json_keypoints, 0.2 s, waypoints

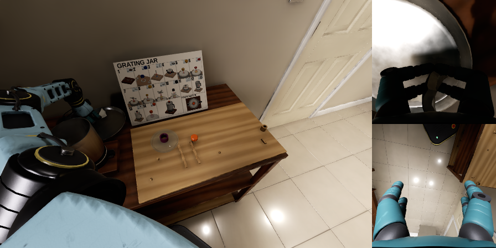R 365 -297 442, 0 0 -100, 48 88 0, 112, tips 19 -66 131, 19 66 131, -19 66 131, -19 -66 131. L 281 731 1, 0 0 -100, -22 97 0, 0, tips 19 8 106, 19 -6 106, -19 -7 106, -19 7 105. Base. Head 33 49. Camera 118 44 577, 55 36 -75, 54 -84 0
{"right": {"points": [364.8, -296.8, 561.5, 333.5, -354.9, 441.6, 396.8, -239.4, 441.5], "thumb": [18.6, -65.9, 131.2], "index": [18.6, 65.7, 131.2], "middle": [-18.6, 65.8, 131.2], "ring": [-18.6, -65.7, 131.2]}, "left": {"points": [280.6, 730.9, 121.5, 278.5, 740.6, 1.5, 283.0, 721.1, 1.5], "thumb": [18.6, 7.6, 105.8], "index": [18.6, -6.2, 106.1], "middle": [-18.6, -6.9, 105.6], "ring": [-18.6, 6.8, 105.4]}, "base": [0.0, 0.0, 0.000], "head": [0.573, 0.851]}

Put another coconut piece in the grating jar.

{"right": {"points": [364.7, -296.8, 561.6, 333.4, -354.9, 441.6, 396.7, -239.4, 441.5], "middle": [-18.6, 65.7, 131.2]}, "left": {"points": [281.6, 724.9, 170.3, 278.3, 734.5, 50.2, 283.1, 713.6, 50.3], "thumb": [18.6, 10.6, 107.8], "index": [18.6, -9.2, 107.1], "middle": [-18.6, -8.9, 107.6], "ring": [-18.6, 8.8, 107.4]}, "base": [0.0, 0.1, 0.000]}
